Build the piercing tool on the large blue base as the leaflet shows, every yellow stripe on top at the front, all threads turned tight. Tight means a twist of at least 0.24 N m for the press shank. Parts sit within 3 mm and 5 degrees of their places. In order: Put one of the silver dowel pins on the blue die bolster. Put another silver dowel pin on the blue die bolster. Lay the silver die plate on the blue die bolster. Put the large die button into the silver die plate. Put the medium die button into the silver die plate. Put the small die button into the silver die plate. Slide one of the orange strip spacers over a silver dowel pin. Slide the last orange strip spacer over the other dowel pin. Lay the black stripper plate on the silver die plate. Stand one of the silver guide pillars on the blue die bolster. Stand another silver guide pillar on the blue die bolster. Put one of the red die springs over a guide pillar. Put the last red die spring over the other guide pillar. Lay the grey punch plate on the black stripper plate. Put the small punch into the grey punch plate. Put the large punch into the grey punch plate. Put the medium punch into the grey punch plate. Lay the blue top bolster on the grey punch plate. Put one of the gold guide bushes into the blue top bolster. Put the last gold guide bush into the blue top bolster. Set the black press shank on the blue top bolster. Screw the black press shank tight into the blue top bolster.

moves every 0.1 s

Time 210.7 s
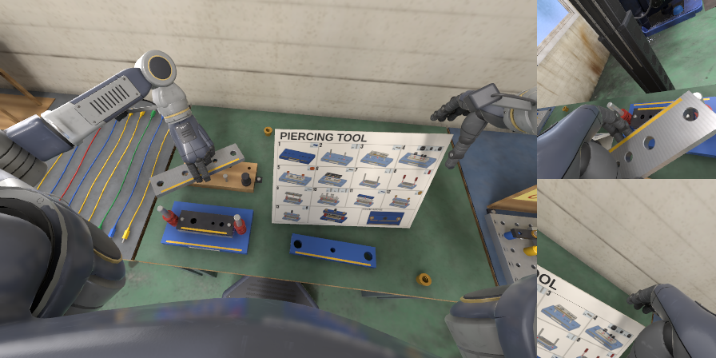C562 R589591321500600500515500599096t515488623i521606624m504606625r487607622l472604602e619591246 L455628326500600500455500589050t514487624i524422625m507422626r490457556l478458551e393577297 E508562

L501490474500526501500e501471513
L501490471500526501500e502472512
L501490469500525500500e503474510
L501491469500522500500t503467492i498516497e501475507
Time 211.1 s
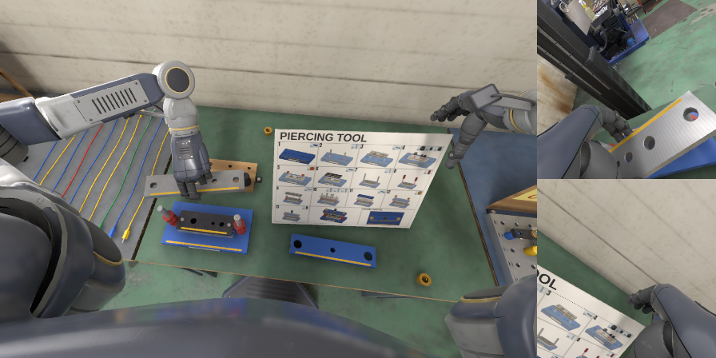C562 R589591321500600500515500599096t515488623i521606624m504606625r487607622l472604602e619591246 L455626314500600501492499600050t514487624i524422625m507422626r490457556l478458551e393565301 E508562

L501492469499518500500e502485505
L501495472499513500500e501494502
L501499476500508500500e500498500
L500503482500505500500e500503499
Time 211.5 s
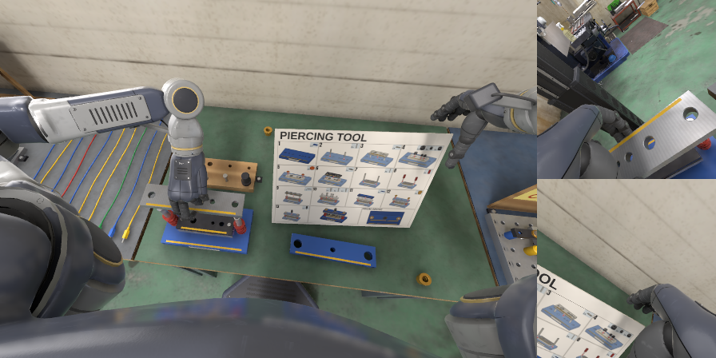C562 R589591321500600500515500599096t515488623i521606624m504606625r487607622l472604602e619591246 L455626303500600500510500599050t514487624i524422625m507422626r490457556l478458551e393561302 E508562

L500505486500503500500e500504499
L500506491e500504499
L501506495e502503501
L500503498e502502501
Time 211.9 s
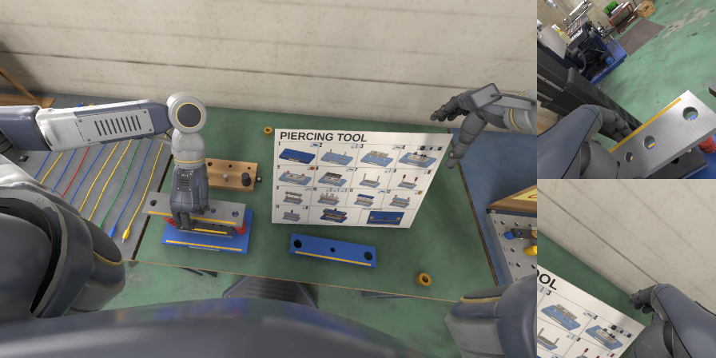C562 R589591321500600500515500599096t515488623i521606624m504606625r487607622l472604602e619591246 L455631300499600500512500599050t514487624i524422625m507422626r490457556l478458551e393564302 E508562

L500500499e501503500
Le500500500
hold
L500495499500501500500
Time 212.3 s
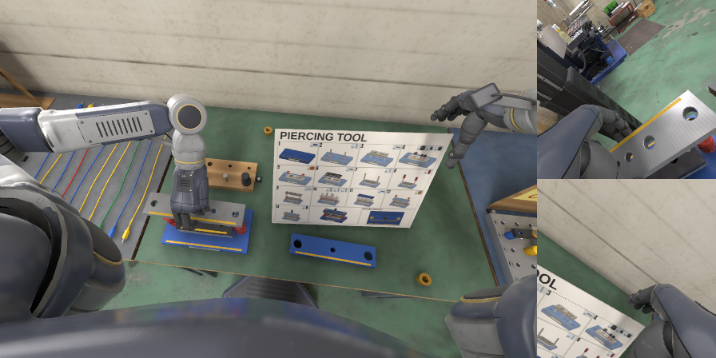C562 R589591321500600500515500599096t515488623i521606624m504606625r487607622l472604602e619591246 L455631300500600500512500599050t514487624i524422625m507422626r490457556l478458551e393565302 E508562

hold
hold
L500498498500499497500
L500500497500499495500
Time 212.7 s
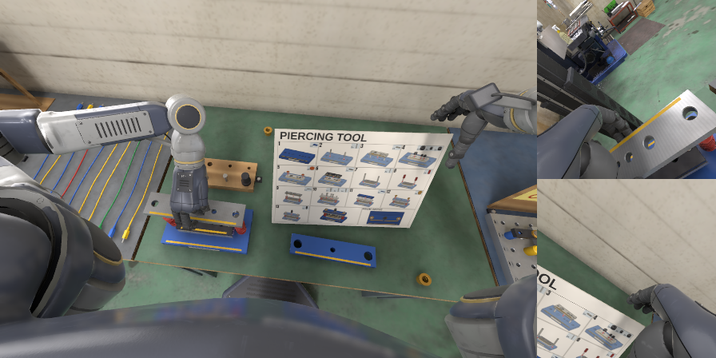C562 R589591321500600500515500599096t515488623i521606624m504606625r487607622l472604602e618591246 L455632300502600500512500599050t515487624i524422625m507422626r490457556l478458551e392565301 E508562

L500501497500500496500
L500502498499500497500
L500501499
L500500499
